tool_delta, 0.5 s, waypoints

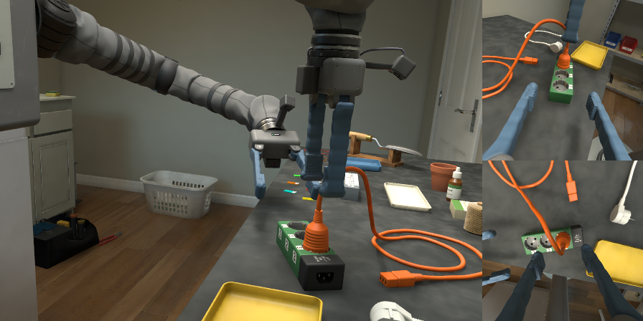R 121 139 549, 0 100 1, 17 1 -99, 64. L 96 201 702, 14 41 -90, -99 0 -16, 86. Camera 284, 1 21 98, 100 -6 0

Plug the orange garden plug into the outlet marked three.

R501502480500500501500 L519500462499500500500
